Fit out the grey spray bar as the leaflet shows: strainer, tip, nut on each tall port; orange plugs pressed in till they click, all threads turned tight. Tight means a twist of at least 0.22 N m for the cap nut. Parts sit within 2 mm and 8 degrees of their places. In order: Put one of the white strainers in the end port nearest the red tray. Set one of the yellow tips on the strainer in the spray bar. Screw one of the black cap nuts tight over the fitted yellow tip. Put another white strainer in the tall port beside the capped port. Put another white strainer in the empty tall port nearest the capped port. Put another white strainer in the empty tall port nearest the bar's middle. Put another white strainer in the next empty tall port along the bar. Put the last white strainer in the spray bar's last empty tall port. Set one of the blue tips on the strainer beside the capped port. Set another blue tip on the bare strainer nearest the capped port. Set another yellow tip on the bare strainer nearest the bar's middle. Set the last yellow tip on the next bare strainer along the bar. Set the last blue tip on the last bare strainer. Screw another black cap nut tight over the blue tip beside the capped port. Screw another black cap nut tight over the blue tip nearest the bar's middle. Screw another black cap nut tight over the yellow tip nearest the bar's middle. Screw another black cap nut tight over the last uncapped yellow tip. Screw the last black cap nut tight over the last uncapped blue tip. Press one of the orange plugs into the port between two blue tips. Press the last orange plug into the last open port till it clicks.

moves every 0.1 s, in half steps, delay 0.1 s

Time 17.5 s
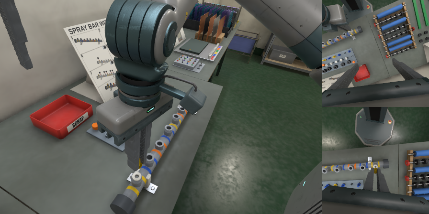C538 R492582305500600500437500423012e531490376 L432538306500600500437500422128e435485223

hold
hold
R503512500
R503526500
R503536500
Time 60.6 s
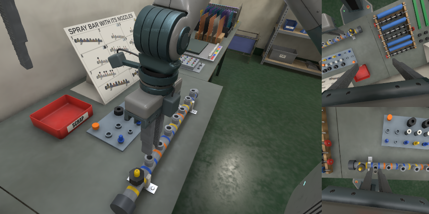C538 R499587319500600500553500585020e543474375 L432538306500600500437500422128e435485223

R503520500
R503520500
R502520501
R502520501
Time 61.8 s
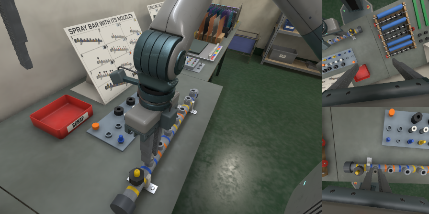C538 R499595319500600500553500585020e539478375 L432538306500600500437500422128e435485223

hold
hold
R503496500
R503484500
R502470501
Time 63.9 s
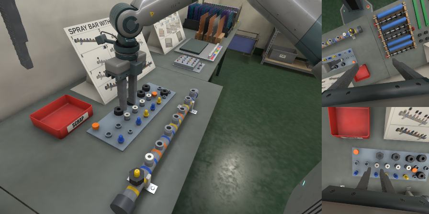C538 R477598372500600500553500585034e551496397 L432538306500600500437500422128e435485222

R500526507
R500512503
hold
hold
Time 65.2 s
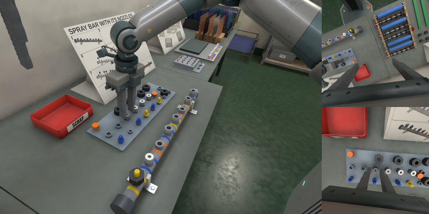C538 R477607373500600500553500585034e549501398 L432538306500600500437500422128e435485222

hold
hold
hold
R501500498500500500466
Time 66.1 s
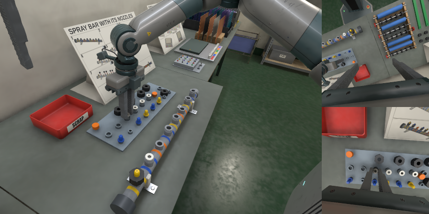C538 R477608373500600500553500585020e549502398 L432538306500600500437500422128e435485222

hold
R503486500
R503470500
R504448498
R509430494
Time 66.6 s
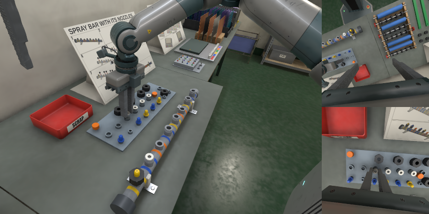C538 R477606373500600500553500585020e549501398 L432538306500600500437500422128e435485222

R525416484e528448493
R544410468
R568408451
R585412439
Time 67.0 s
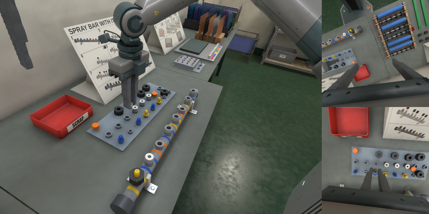C538 R481593370499600500553500585020e554493397 L432538306500600500437500422128e435485222

R599422430
R605436424
R605456424e553448493
R600476428e542458492
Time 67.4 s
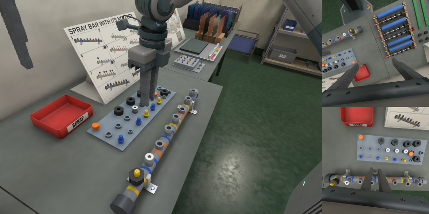C538 R497580358499600501553500585020e565482397 L432538306500600500437500422128e435485223

R586500437
R569518449
R547528465
R529530479
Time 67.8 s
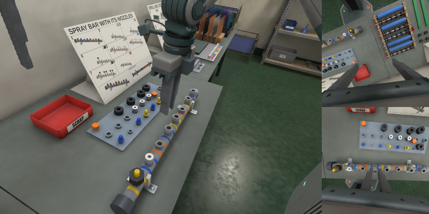C538 R510580349500600501553500585020e571476395 L432538306500600500437500422128e435485223

R516522489
hold
hold
hold
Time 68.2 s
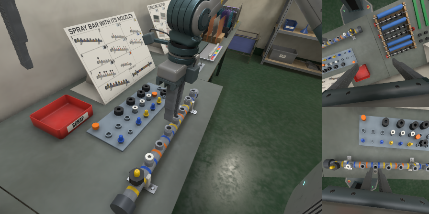C538 R512584347500600500553500585020e570477395 L432538306500600500437500422128e435485223

hold
R503512500
R503524500
R503530500
R501528498
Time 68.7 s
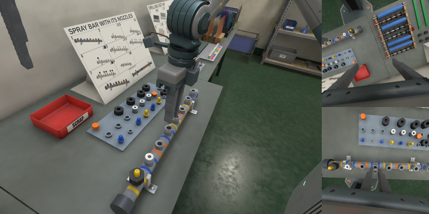C538 R512586347500600500553500585020e569478396 L432538306500600500437500422128e435485223

R501524498
R501520498
R502520501
R503520500
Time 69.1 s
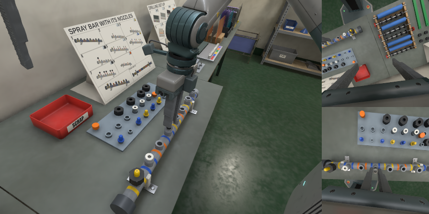C538 R512590347500600500553500585020e567480396 L432538306500600500437500422128e435485223

R503520500e487508500
R503518500
R503514500
R503510500
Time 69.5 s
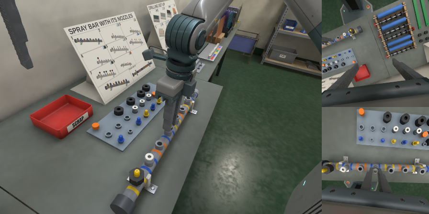C538 R512594347500600500553500585020e565481397 L432538306500600500437500422128e435485223

R502506501
hold
hold
R503500500500500500510
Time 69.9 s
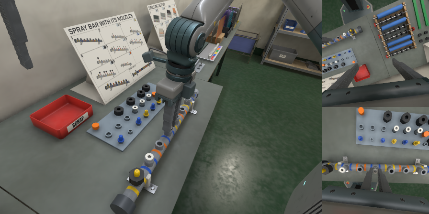C538 R512595347500600500553500585020e564482397 L432538306500600500437500422128e435485223

hold
R501500498
hold
R501496498
R501486498
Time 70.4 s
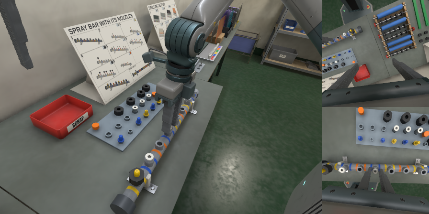C538 R512595347500600500553500585030e564482397 L432538306500600500437500422128e435485223

R502474501
R498458506
R492444514
R477436530
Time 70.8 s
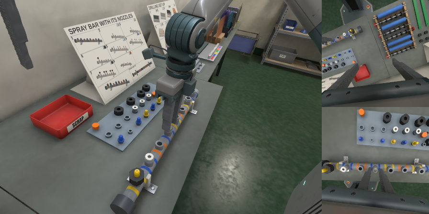C538 R512592347500600500553500585030e566480397 L432538306500600500437500422128e435485223

R464436548500500500504
R446446567e517502508
R436464584e504514511
R430492592
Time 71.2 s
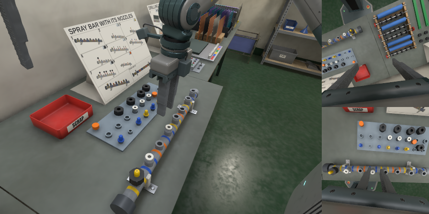C538 R507582354500600500553500585034e571479397 L432538306500600500437500422128e435485223

R428518594
R431542591
R434558586
R442566576
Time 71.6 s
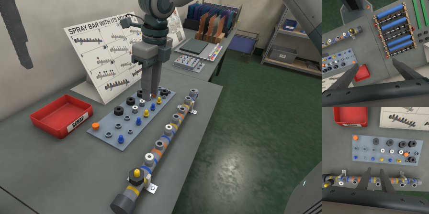C538 R495583369501600499553500585034e568485400 L432538306500600500437500422128e435485223

R447568566
R460566550
R471562535e468544503
R483550522
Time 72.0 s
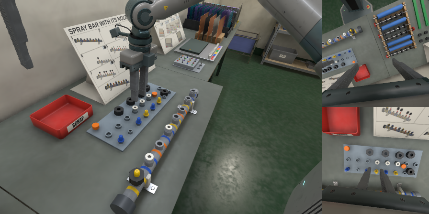C538 R485594381501600499553500585034e562495402 L432538306500600500437500422128e435485223

R492538514
R496522505
hold
hold
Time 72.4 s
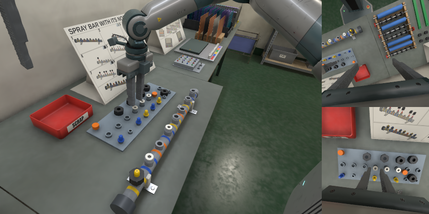C538 R483601384500600500553500585034e559499403 L432538306500600500437500422128e435485222

hold
hold
R503508500
R503516500
R503524500
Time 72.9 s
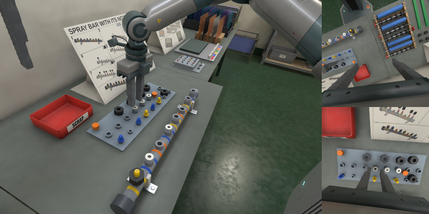C538 R483602384500600500553500585034e559499403 L432538306500600500437500422128e435485223

R501524498
R501522498
R501520498
R502516501
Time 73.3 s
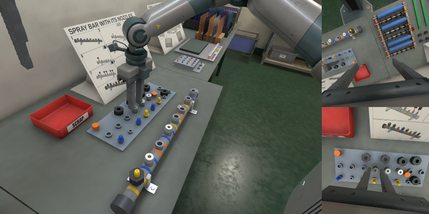C538 R483606384500600500553500585034e558501403 L432538306500600500437500422128e435485223

R502510501
hold
R501502498
R501500498500500500466
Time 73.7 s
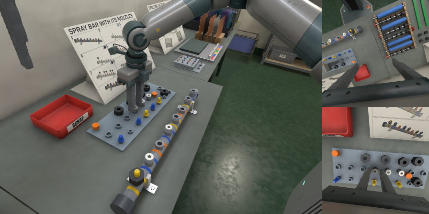C538 R483608384500600500553500585034e557503403 L432538306500600500437500422128e435485223

hold
hold
hold
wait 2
R501484498
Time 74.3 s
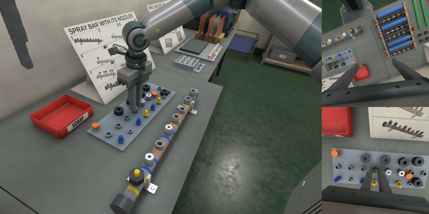C538 R483608384500600500553500585020e557503403 L432538306500600500437500422128e435485223

R503470500
R504448498
R509432494
R525418484e529450495
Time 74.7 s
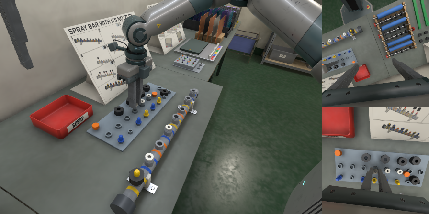C538 R483603384500600500553500585020e558501403 L432538306500600500437500422128e435485223

R545410471
R568408457
R587412446
R600422438
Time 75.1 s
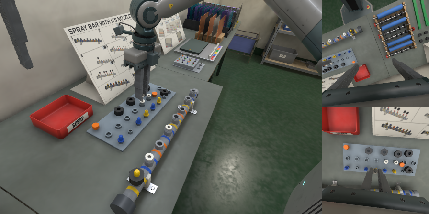C538 R490589379499600500553500585020e565491402 L432538306500600500437500422128e435485222

R608436434e577446498
R609456432e570456498
R603476435e560466498
R588498444
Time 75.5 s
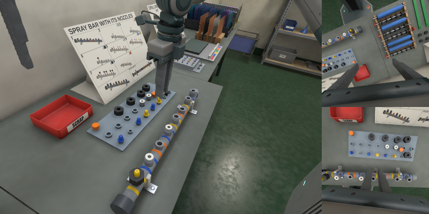C538 R507579368499600501553500585020e578482402 L432538306500600500437500422128e435485223

R571518456
R549528469
R529530482
R514522491
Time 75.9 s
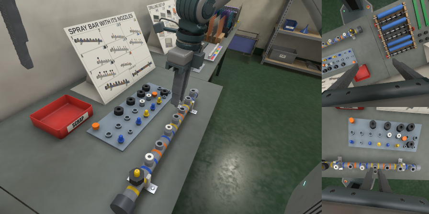C538 R518582362500600500553500585020e584479402 L432538306500600500437500422128e435485223

R506512495
hold
hold
hold
hold
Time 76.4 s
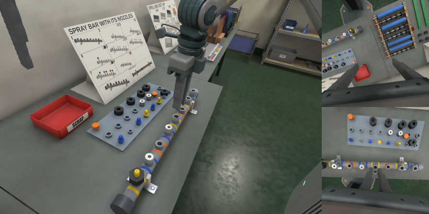C538 R519584361500600500553500585020e584481403 L432538306500600500437500422128e435485223

hold
R500510500
R500520500
R500528500
R500528500e487528513
R501524498e489534517
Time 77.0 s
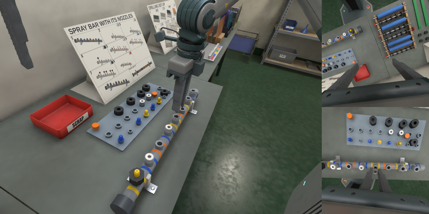C538 R519587361500600500553500585020e582482403 L432538306500600500437500422128e435485223

R501520498e493538520
R501518498e493530515
R501520498e493522510
R501520498e491516506
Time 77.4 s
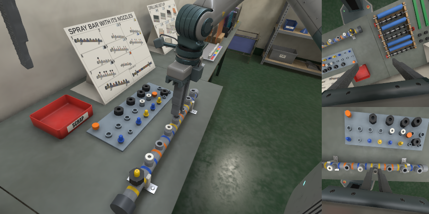C538 R519591361500600500553500585020e581487406 L432538306500600500437500422128e435485223

R501520498e492510504
R501516498e492510504
R500510500
hold
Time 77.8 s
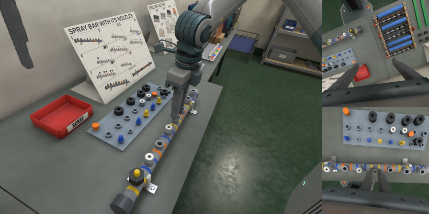C538 R519594361500600500553500585020e580489407 L432538306500600500437500422128e435485223

R501502498
R501500498
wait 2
R501500498499500502510
hold
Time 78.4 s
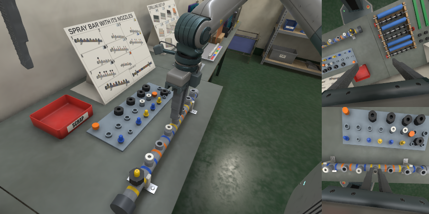C538 R519595361500600500553500585020e580489407 L432538306500600500437500422128e435485223

hold
hold
R501490498
R501478498
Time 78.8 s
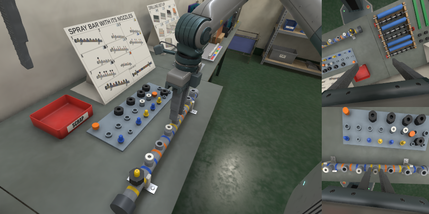C538 R519595361500600499553501585030e580490407 L432538306500600500437500422128e435485223

R498460503
R492444511
R477434527
R458432548
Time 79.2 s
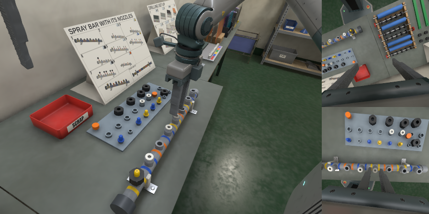C538 R518588362499600500553501585030e582488406 L432538306500600500437500422128e435485223

R439446570501500498504e494494495
R425470589e476508499
R416502597e459528504
R415532599502500501500e448544508
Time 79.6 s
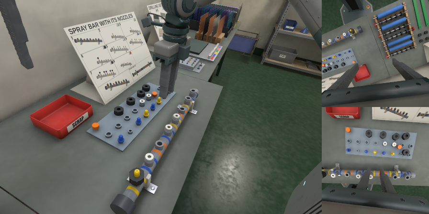C538 R508581374500600499553500585034e583486406 L432538306500600500437500422128e435485223

R420556592e443556509
R429570584e444558508
R441574568
R456572552
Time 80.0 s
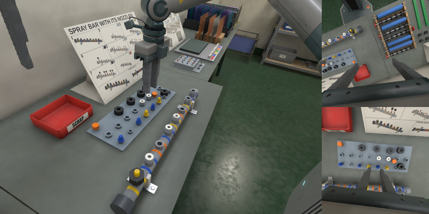C538 R494589389500600499553500585034e574494407 L432538306500600500437500422128e435485223

R471562535
R483552519
R493536510
hold
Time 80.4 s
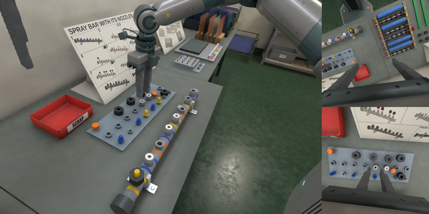C538 R489599395500600500553500585034e568501408 L432538306500600500437500422128e435485223

hold
hold
hold
hold
R501508498
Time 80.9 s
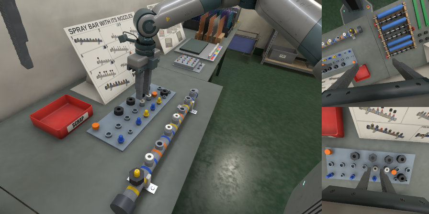C538 R489601395500600500553500585034e568503408 L432538306500600500437500422128e435485222

R501516498
R501524498
R501524498
R501524498
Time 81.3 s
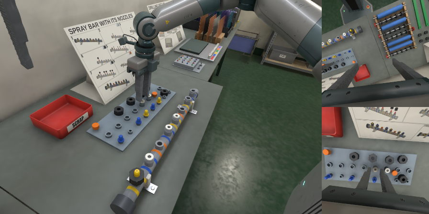C538 R489604395500600500553500584034e567504408 L432538306500600500437500422128e435485223

R501520498
R501516498
R501510498
hold
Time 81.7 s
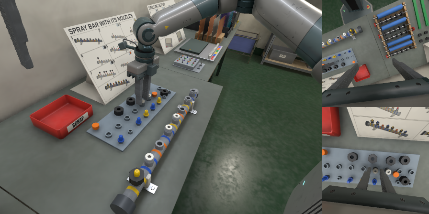C538 R489608395500600500553500585034e566506409 L432538306500600500437500422128e435485223

hold
hold
R503500500500500500466
hold
hold
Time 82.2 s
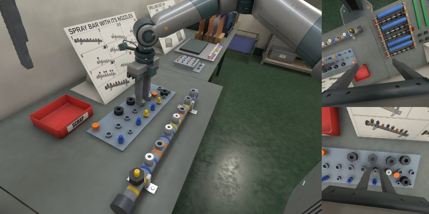C538 R489608395500600500553500585028e566507409 L432538306500600500437500422128e435485223

hold
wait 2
R500484500
R503470500
R503446500
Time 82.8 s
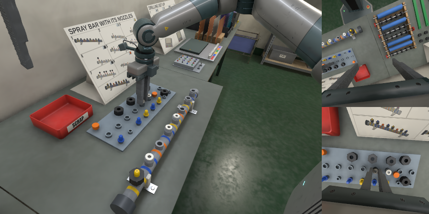C538 R489607395500600500553500585020e567506409 L432538306500600500437500422128e435485223

R510430497e515464494
R529416495e534450495
R554410491
R583408487
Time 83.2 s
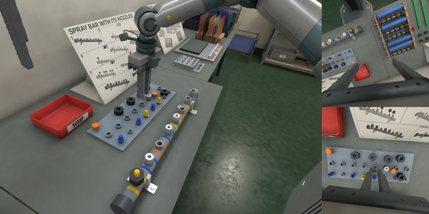C538 R490598395500600500553500585020e570501408 L432538306500600500437500422128e435485223

R605412484
R619422483
R629436480
R629456480
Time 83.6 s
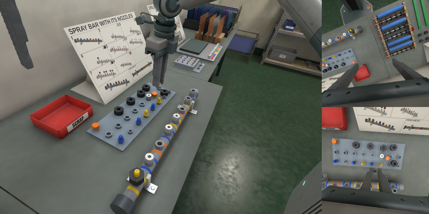C538 R505584393499600501553500585020e586492410 L432538306500600500437500422128e435485222

R622476482
R605500484
R583518487e571538516
R556530490e541542516
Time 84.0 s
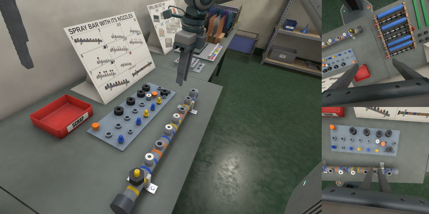C538 R525578390499600500553500585020e606492411 L432538306500600500437500422128e435485223

R533530493
R515522497
hold
hold
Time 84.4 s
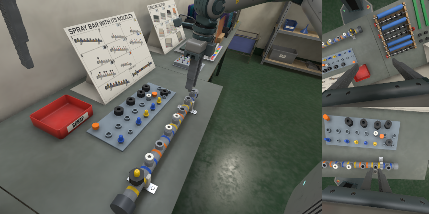C538 R532583389500600500553500585020e612498414 L432538307500600500437500422128e435485223

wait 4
R500498497
hold
hold
R501510498
R501520498
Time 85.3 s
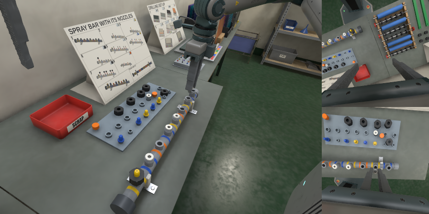C538 R532584389500600500553500585020e612498414 L432538306500600500437500422128e435485223

R501528498
R501526498
R501524498
R501520498
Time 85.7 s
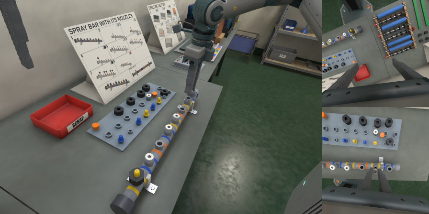C538 R532588389500600500553500585020e611500414 L432538307500600500437500422128e435485223

R501520498
R501520498
R501520498
R501518498
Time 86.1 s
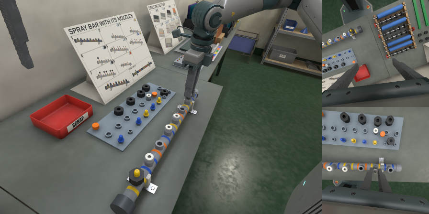C538 R532592389500600500553500585020e610502415 L432538306500600500437500422128e435485223

R501514498
R501510498
hold
hold
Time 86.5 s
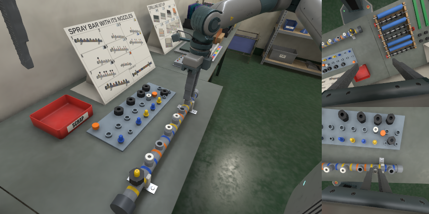C538 R532595389500600500553500585020e609503416 L432538307500600500437500422128e435485223

hold
R501500498500500500510
hold
hold
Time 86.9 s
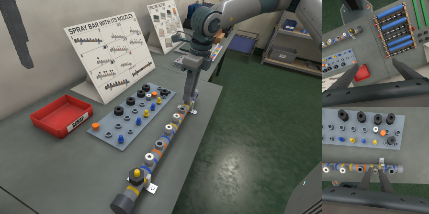C538 R532595389500600500553500585030e609503416 L432538306500600500437500422128e435485223

hold
R501496498
R501484498e498488496
R498472499
R492454501
